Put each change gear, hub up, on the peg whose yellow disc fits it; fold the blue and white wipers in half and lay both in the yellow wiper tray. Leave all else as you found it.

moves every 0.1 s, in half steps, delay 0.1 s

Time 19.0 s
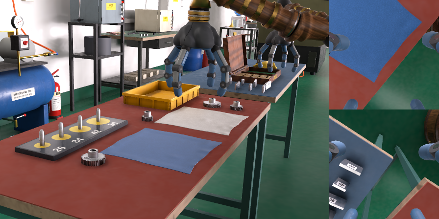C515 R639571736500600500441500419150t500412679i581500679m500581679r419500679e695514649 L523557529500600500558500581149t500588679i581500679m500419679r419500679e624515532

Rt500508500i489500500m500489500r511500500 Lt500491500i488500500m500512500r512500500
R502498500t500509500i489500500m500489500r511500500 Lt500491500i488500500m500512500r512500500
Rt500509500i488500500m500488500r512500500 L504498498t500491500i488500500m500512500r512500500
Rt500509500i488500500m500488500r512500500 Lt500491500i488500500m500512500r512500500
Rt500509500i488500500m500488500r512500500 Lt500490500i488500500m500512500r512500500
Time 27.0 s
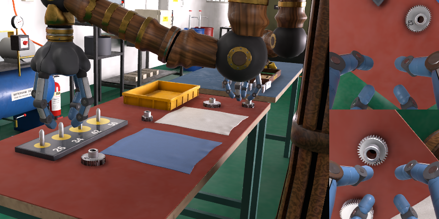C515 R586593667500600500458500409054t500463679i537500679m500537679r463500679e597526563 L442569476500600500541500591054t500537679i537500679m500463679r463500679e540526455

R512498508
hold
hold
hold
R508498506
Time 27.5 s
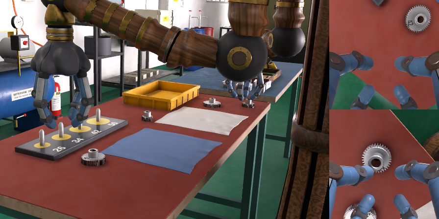C515 R588593669500600500458500409054t500463679i537500679m500537679r463500679e596526566 L442569476500600500541500591054t500537679i537500679m500463679r463500679e540526455

R516498512
R524498520
R528500524
R526500520
R520498514
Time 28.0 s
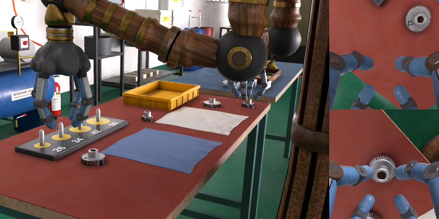C515 R593594674500600500458500409054t500463679i537500679m500537679r463500679e594526570 L442569476500600500541500591054t500537679i537500679m500463679r463500679e540526455

R512498506
hold
hold
hold
hold
R500504498t500503500i498500500m500498500r502500500
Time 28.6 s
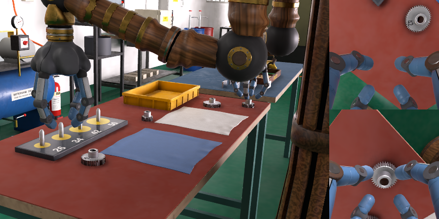C515 R595593676500600500458500409054t500463679i537500679m500537679r463500679e594526572 L442569476500600500541500591054t500537679i537500679m500463679r463500679e540526455

R498512498t500505500i495500500m500495500r505500500
R498518496t500505500
R500518496t500505500i495500500m500495500r505500500
R502518498t500505500i495500500m500495500r505500500
R502516498t500505500i495500500m500495500r505500500
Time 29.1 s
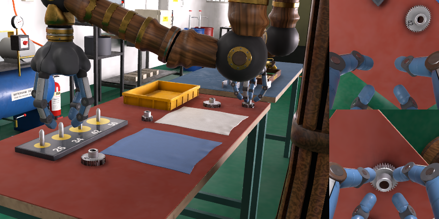C515 R594597675500600500458500409044t500469679i532500679m500532679r468500679e594526571 L442569476500600500541500591054t500537679i537500679m500463679r463500679e540526455

R500510498t500505500i495500500m500495500r505500500
R500504498t500505500i495500500m500495500r505500500
Rt500505500i496500500m500498500r505500500
Rt500500499i496500501m500500499r500500499
Rt500500499i496500500m500500499r500500499
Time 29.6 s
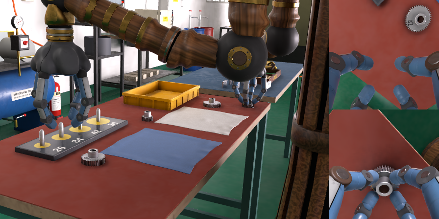C515 R594599675500600500458500409034t500475680i525500679m500527680r473500680e594525572 L442569476500600500541500591054t500537679i537500679m500463679r463500679e540526455

Ri499500500
R500504498t500512495i488500493m500484493r517500493
Rt500521489i475500484m500471484r531500483
Rt500529483i465500476m500461475r540500474
hold
Rr539499474
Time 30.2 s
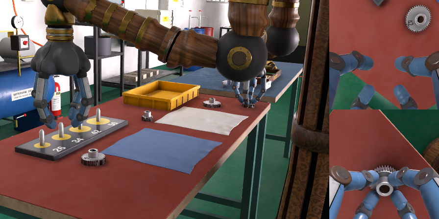C515 R594600676500600500458500409033t500475679i522500678m502527679r474501679e594526571 L442569476500600500541500591054t500537679i537500679m500463679r463500679e540526455

hold
hold
R502500496
R502496496
hold
R502496496
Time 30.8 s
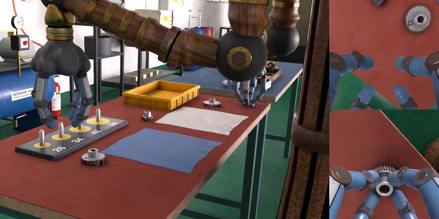C515 R594599676500600500458500409033t500475679i521499677m504527679r475502680e594526571 L442569476500600500541500591054t500537679i537500679m500463679r463500679e540526455

hold
R500496498
hold
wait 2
Rt500525485i470501480m496465477r535498476
Rt500513492i485501490m496479488r520498487
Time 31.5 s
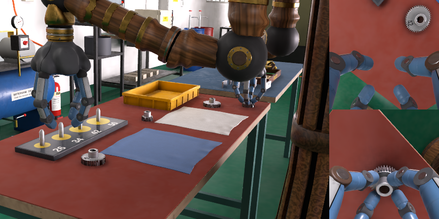C515 R594599675500600500458500409033t500475679i521499677m504527679r475502680e594526571 L442569476500600500541500591054t500537679i537500679m500463679r463500679e540526455

Rt500499498i503501499m496497497r502498496
Rt500494500i510501502m496504500r495498499
Rt500494500i512502503m497505500r491498501
Rt500495501i510501503r491499503
R502498498i503500502m500502501r496500502
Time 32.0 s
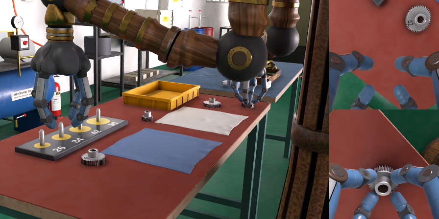C515 R594599675500600500458500409041t500470678i530500678m500530678r471500678e594526571 L442569476500600500541500591054t500537679i537500679m500463679r463500679e540526455

R502496498i500500501
R502494498i499500500r501500500
Rt500501500
hold
hold
hold
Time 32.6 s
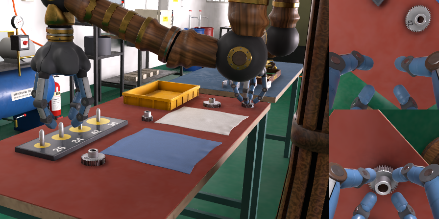C515 R594599675500600500458500409042t500470679i531500679m500531679r469500679e594526571 L442569476500600500541500591054t500537679i537500679m500463679r463500679e540526455

Rt500502500i497500500m500497500r503500500
Rt500505500i495500500m500495500r505500500
Ri495500500m500495500r505500500
Rt500505500i494500500m500494500r506500500
Rt500505500i494500500m500494500r506500500
Ri494500500m500494500r506500500
Rt500505500i494500499m500494499r506500499
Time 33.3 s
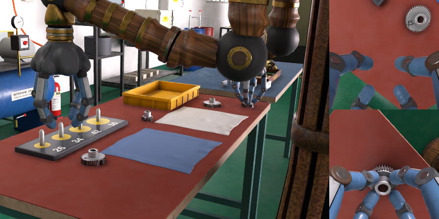C515 R594599675500600500458500409028t500476679i524500679m500524679r476500679e594526571 L442569476500600500541500591054t500537679i537500679m500463679r463500679e540526455

Rt500499500i494500500m500494500r501500500
Rt500501499i498500499m500498499r503500499
R502498496t500511494i484500491m500485491r517500491
Rt500520489i474500483m500475483r528500483
Rt500520489i473500483m500474483r530500482
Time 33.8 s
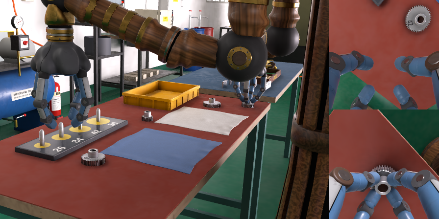C515 R595599675500600500458500409021t500478679i520500679m500519679r479500679e594526571 L442569476500600500541500591054t500537679i537500679m500463679r463500679e540526455

hold
Rr528500482
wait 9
R500496498
hold
R500494496
hold
hold
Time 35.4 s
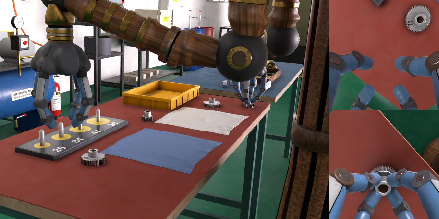C515 R594598675500600500458500409020t500479678i519500679m500518678r480500679e594526571 L442569476500600500541500591054t500537679i537500679m500463679r463500679e540526455

hold
R502478498
R502456498
R500430498
R496412494t500520488i472499481m499473483r530499481
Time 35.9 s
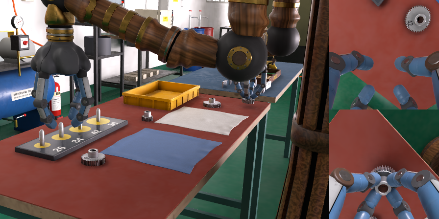C515 R595592675500600500458500409020t500479678i519500679m500518678r480500679e594526571 L442569476500600500541500591054t500537679i537500679m500463679r463500679e540526455

R474418476t500522486i468499478m499470480r533499478
R448440454t500525485i465499475m499467477r536499475
R428470438t500526484i464499474m500465475r538499473
R418490432
R414500430
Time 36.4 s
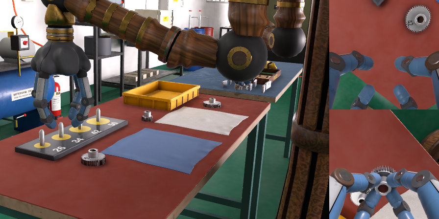C515 R582577665501600501458501409019t500479678i519500678m500518678r480500679e597526565 L442569476500600500541500591054t500537679i537500679m500463679r463500679e540526455

R414500430
R416500430
R416500428e510498470
R416500428
R416500430
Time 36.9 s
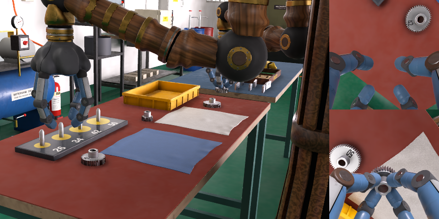C515 R558578646501600501458501409019t500480678i519500678m500518678r480500679e602525554 L442569476500600500541500591054t500537679i537500679m500463679r463500679e540526455

R416500430
R418500430
R416498432
R416498432
R416498430
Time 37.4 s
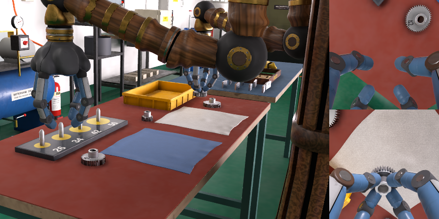C515 R534578628501600501458501409019t500480678i519500678m500518678r480500679e604525551 L442569476500600500541500591054t500537679i537500679m500463679r463500679e540526455

R418500430
R418500432
R418500432
R416498430
R418498430
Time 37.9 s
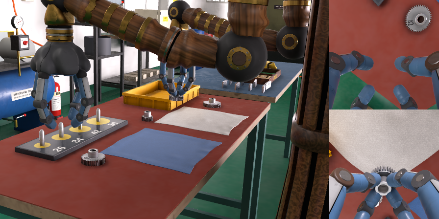C515 R511579609501600500458501409019t500479678i519500678m500518678r480500679e599525555 L442569476500600500541500591054t500537679i537500679m500463679r463500679e540526455

R418498432
R418498432
R418498432
R418498432
R418498432
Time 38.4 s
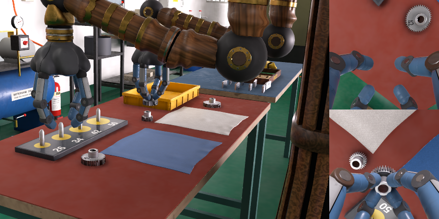C515 R487579590501600501458501409019t500479678i519500678m500518678r480500679e588526562 L442569476500600500541500591054t500537679i537500679m500463679r463500679e540526455

R418498432
R416498432
R416498432
R418498432
R418498432
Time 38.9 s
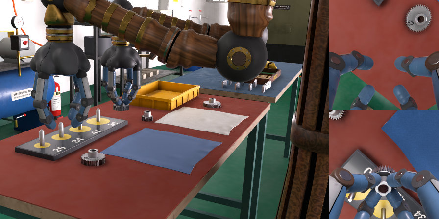C515 R464580571501600501458501409019t500480678i519500678m500518678r480500679e569523570 L442569476500600500541500591054t500537679i537500679m500463679r463500679e540526455

R416498434e414472518
R416496434
R418496434
R418496432
R420496436
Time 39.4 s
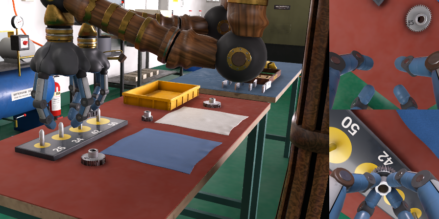C515 R440581553501600501458501409019t500479678i519500678m500518678r480500679e545515573 L442569475500600500541500591054t500537679i537500679m500463679r463500679e540526455

R426496442
R444494454
R464494470
R482496486
Ri464498474m499466476
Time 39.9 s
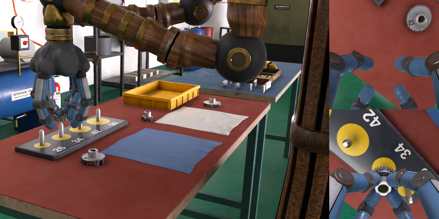C515 R424581540501600501458501409019t500480678i519500678m500518678r480500679e525503568 L442569475500600500541500591054t500537679i537500679m500463679r463500679e541526455

hold
hold
hold
hold
R504496502
R504498504
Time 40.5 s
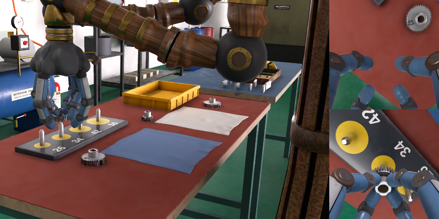C515 R424581540500600500458500409019t500480678i519500678m500518678r480500679e525503568 L442569475500600500541500591054t500537679i537500679m500463679r463500679e541526455

hold
hold
hold
R502508500
R502520500
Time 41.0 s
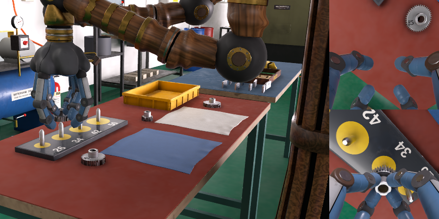C515 R424581540500600500458500409019t500480678i519500678m500518678r480500679e525503568 L442569475500600500541500591054t500537679i537500679m500463679r463500679e541526455

R502528500
R502532500
R504534502
R502532502r538498472
R502528500
